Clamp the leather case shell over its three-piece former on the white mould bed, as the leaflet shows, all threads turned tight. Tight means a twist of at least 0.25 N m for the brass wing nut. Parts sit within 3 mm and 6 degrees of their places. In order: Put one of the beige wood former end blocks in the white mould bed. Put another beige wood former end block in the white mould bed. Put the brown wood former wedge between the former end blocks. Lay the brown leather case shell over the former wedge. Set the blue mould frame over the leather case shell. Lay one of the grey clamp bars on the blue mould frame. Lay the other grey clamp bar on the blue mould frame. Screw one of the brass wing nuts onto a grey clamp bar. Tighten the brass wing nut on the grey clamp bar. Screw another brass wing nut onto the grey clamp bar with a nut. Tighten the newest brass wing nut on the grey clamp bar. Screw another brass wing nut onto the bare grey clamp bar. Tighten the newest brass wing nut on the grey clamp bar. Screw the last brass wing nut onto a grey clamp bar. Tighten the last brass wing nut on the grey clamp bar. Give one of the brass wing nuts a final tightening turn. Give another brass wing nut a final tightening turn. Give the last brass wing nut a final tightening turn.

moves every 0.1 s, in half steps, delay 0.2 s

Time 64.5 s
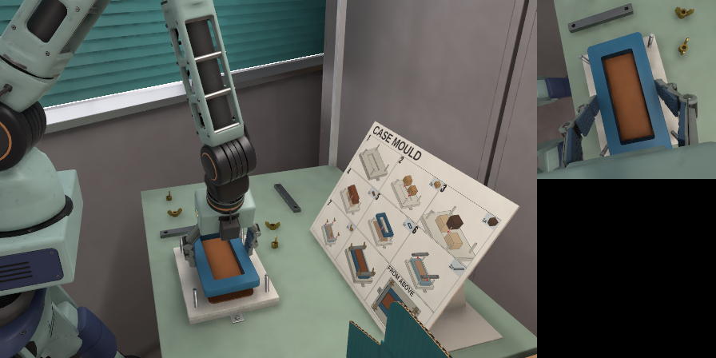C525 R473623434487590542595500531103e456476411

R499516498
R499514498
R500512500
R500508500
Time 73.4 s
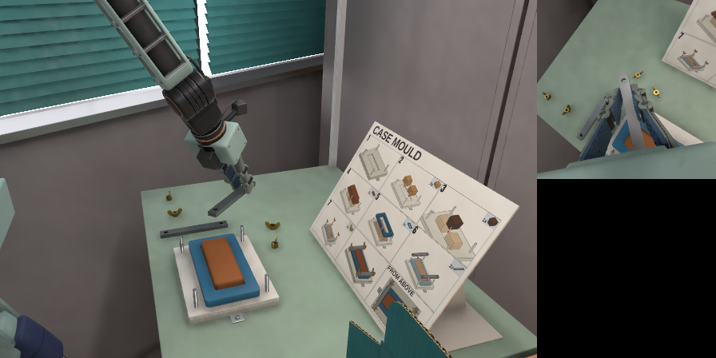C525 R483600468525584549589500454019e416471416

hold
hold
R501500478500508500500
R502504457500518500500
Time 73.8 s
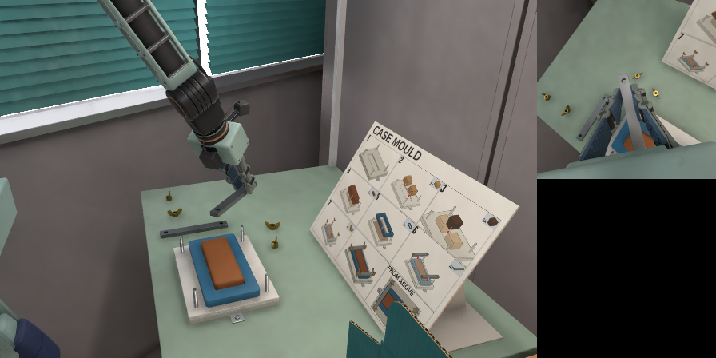C525 R483600468525584549589500454019e416471416

R503506440500524500500
R502508432500528500500
R503510427498532501500
R503510423498534501500
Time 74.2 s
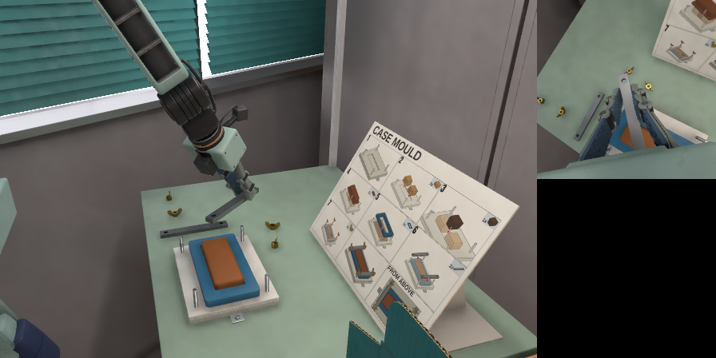C525 R484601458532583545582500442019e414469412

R504510420498534501500
R504510420500532500500
R503510423500532500500
R503510423498534501500
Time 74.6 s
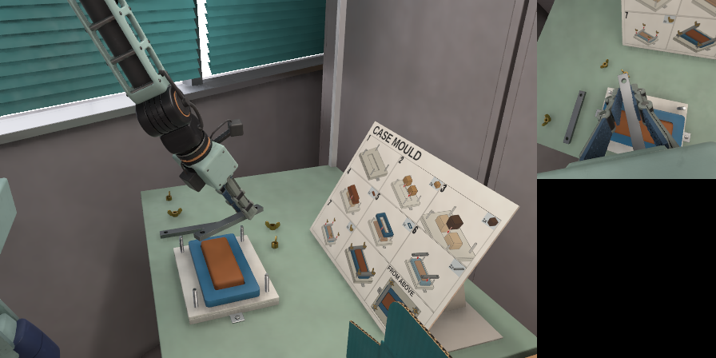C525 R484603441542583536565500424019e413467411

R505512422498534501500
R505516428500532500500
R506520437500528500500
R508522449498524501500
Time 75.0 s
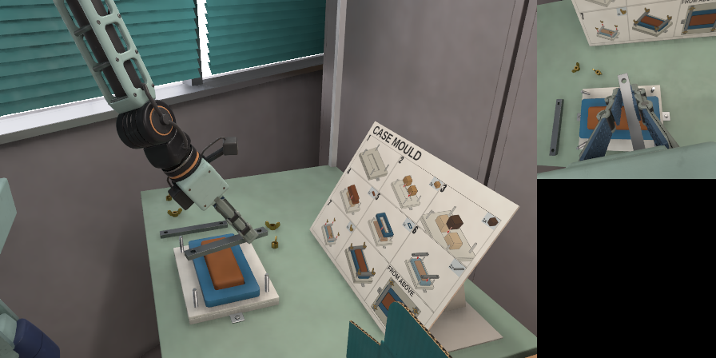C525 R485606424550583524544500410019e414468413

R509526470499514503500
R510528486
R506518494500502500500
hold
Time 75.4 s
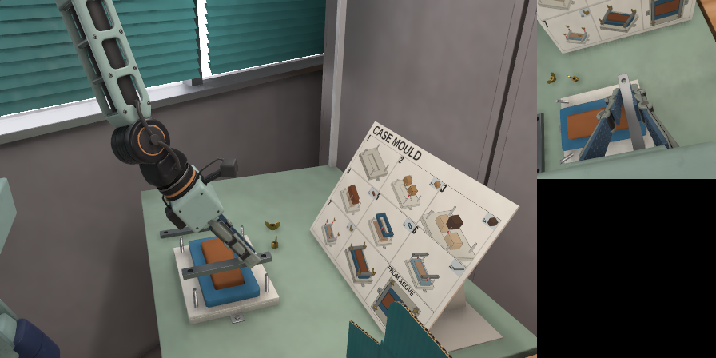C525 R487611415552583517531500405019e417471415

R498498501
hold
hold
hold
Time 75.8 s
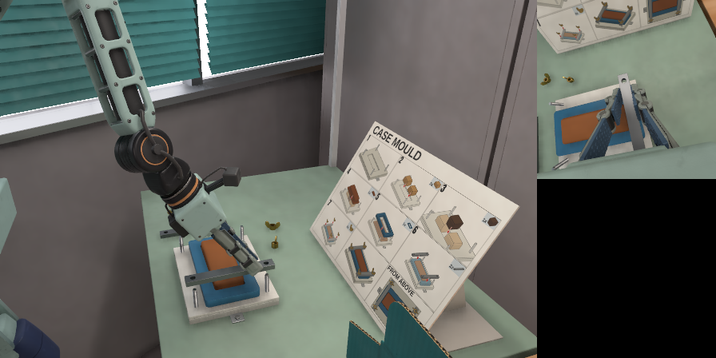C525 R488613415553583517530500405019e420473416

R498508501
R500516500501500497500
R500516500
R498514501
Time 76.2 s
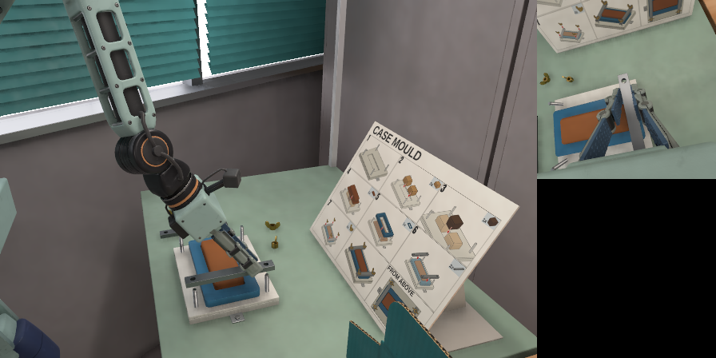C525 R488615415554583517530500405019e422475418

R498510501
R500510500
R500512500
R500514500
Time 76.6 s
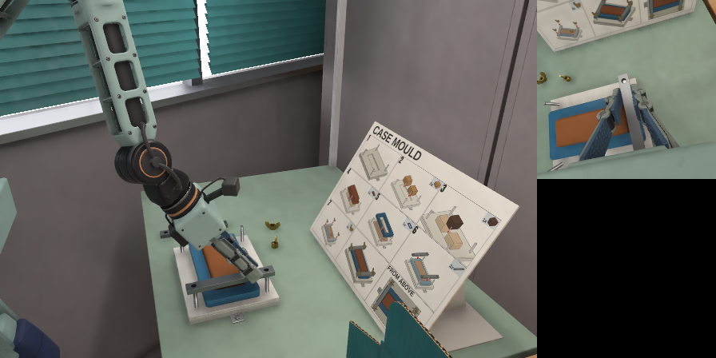C525 R488618415554583517530500405019e424477419

R500516500
R500516500
R497514499
R497510499
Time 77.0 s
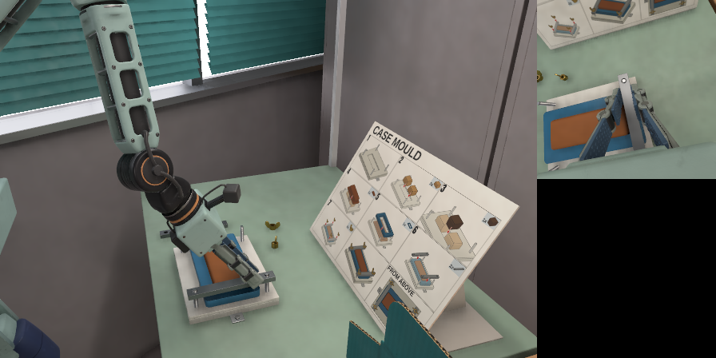C525 R488621415554582517530500405019e426480421

R500506500
hold
hold
R500502500501500497525
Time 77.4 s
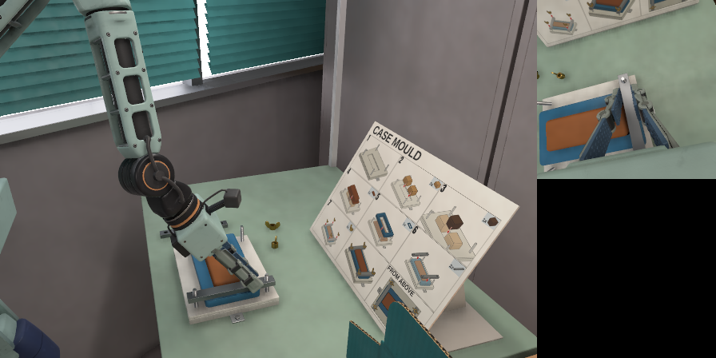C525 R488623415553583517530500405019e428482422

hold
hold
hold
hold
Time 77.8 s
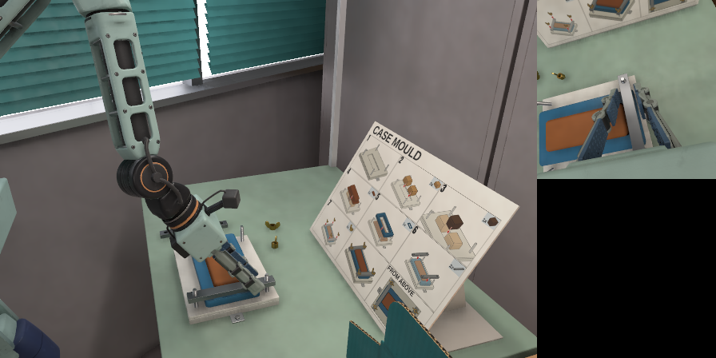C525 R488623415554582517530500405037e428482422

hold
R500498500
R499476503
R496450508
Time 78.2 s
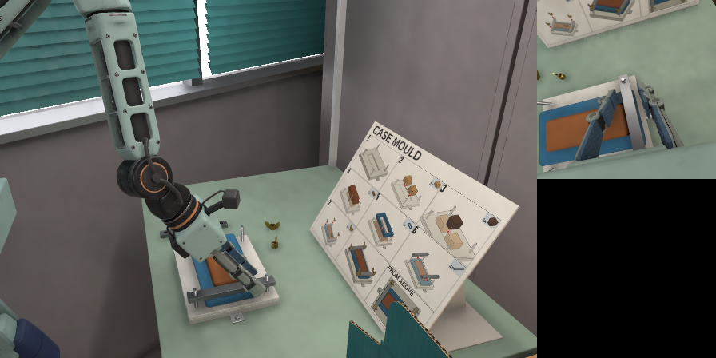C525 R488623415554582518530500405044e428482422

R484440529
R473448556
R463468578499500503500
R458490588
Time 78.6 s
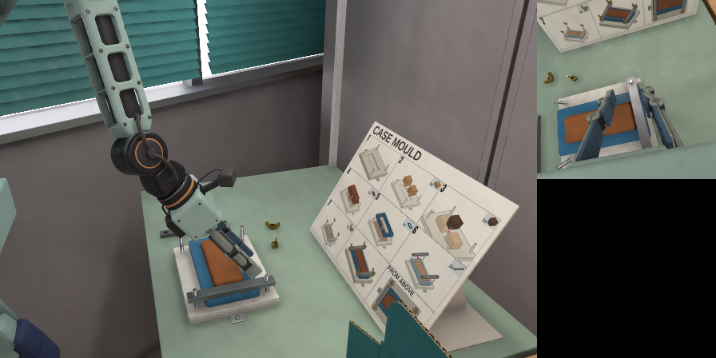C525 R485612421554582517530500405044e416472421

R454506594
R454512594
R454512594501500502500
R455510591
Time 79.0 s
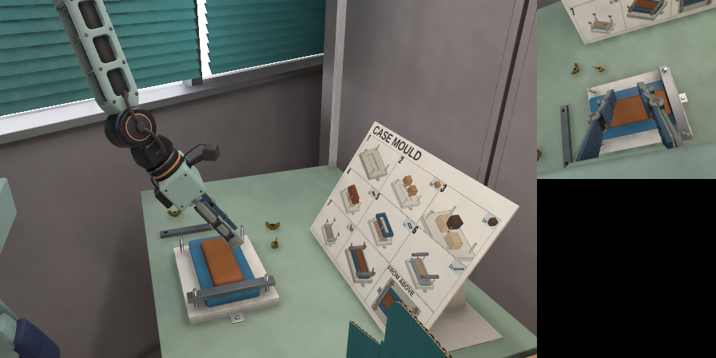C525 R476611438553583517530500405044e408471430

R455512591
R454514594
R454514594501500502500e440520554
R456514589e442522547
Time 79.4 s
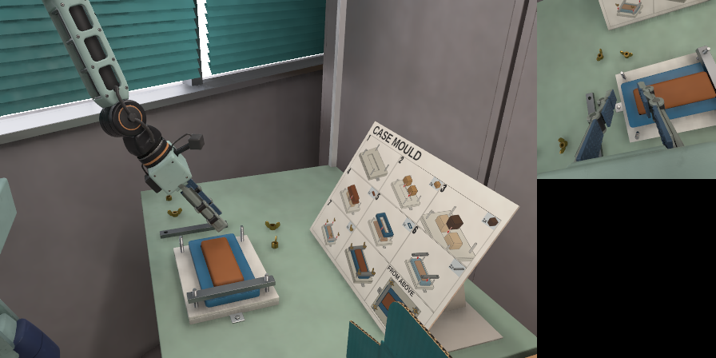C525 R465614461553583517530500405044e393475447

R463516578e448526545
R470520567498500501500e459528541
R483526548e480528534
R495528529e498526526
